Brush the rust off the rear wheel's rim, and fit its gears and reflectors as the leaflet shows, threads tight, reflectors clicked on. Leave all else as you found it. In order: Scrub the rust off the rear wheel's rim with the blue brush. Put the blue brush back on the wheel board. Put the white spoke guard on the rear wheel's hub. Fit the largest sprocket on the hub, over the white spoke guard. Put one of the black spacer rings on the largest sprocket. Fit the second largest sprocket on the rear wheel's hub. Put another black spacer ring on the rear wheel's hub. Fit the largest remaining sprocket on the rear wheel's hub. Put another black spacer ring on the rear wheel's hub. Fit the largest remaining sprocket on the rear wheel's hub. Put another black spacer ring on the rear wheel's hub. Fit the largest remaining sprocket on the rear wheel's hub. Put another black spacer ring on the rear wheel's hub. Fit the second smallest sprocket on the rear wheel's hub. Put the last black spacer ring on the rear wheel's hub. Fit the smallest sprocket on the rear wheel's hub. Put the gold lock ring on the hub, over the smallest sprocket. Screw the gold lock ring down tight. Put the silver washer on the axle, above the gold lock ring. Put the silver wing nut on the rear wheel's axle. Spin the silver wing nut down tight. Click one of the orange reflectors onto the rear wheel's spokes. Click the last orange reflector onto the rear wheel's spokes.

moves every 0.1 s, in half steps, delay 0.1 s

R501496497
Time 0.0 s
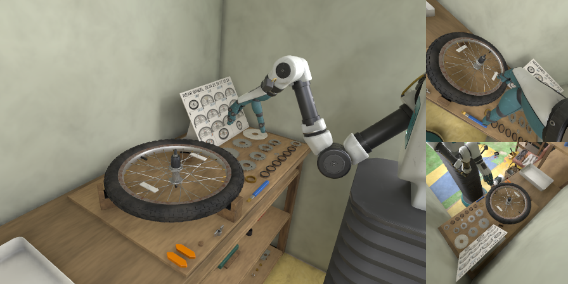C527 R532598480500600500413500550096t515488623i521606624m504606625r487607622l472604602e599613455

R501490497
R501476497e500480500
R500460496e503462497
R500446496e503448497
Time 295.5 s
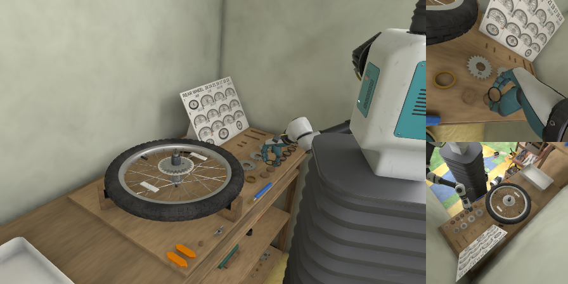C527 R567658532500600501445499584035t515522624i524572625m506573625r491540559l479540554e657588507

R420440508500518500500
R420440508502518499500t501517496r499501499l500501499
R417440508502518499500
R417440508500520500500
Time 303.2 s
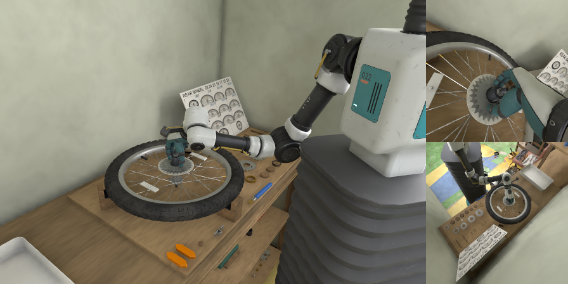C527 R474640492499600501443499582052t515514624i524581625m507580625r490542560l478541554e566613477

R502468498r500498504l500500503
R500446500r500500502l500500502
R500428500r500500502
R500428498
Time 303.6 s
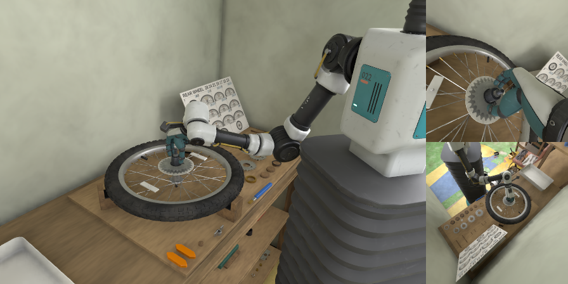C527 R473633492498600501443499582051t515514624i524580625m507580625r490539564l478540558e563612479

R502444498r500501502l500500501
R502462498
Rl500499501
hold
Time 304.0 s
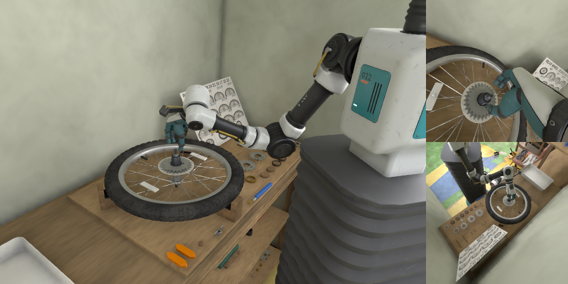C527 R473623492498600501443499582051t515514624i524580625m507580625r490540566l478540559e560610479

hold
Rl501500500
hold
R502496498
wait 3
R517488511503504504500t500494500i500506500m500506500
R536480527509506504500t500482500i500518500m500518500
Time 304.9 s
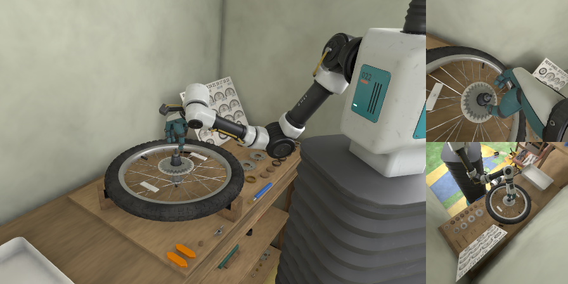C527 R474622493498600501444498582053t515513624i524581625m507581625r490540566l479539559e561610480

R559478547515510503500t500478500i500523500m500524500
R574484561517514503500t500482499
R581496567516518501500
R583510569514522497500
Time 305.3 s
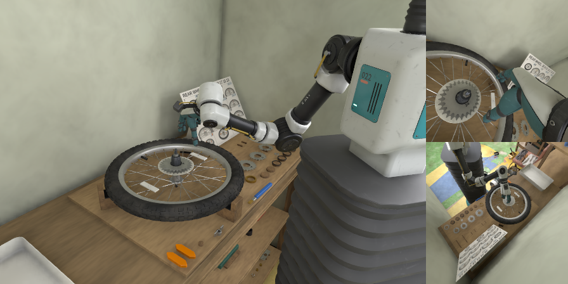C527 R488619505496599513452487587096t515490624i524604625m507604625r490540566l479539559e573609495

R581524569513524495500
R577534568513524493500
R573540567511524494500
R571544567509524494500
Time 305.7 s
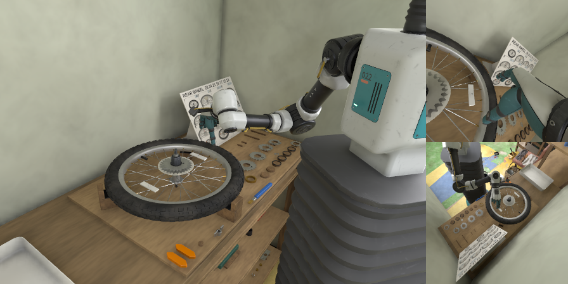C527 R505627521503598521467481592096t515489624i524604625m507605625r490540566l479539559e587599514

R572546565507524494500
R572550563507524496500
R574552561504526499500
R574556554500526502500
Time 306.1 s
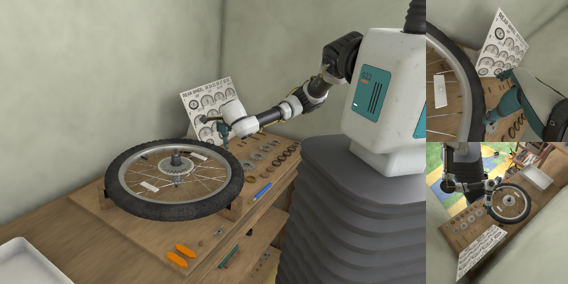C527 R521638535509597525484477596096t515489624i524604625m507605625r490540566l479539559e596583528

R576560542497524505500
R579566529489524508500
R575566505480522512500
R564564485474518513500
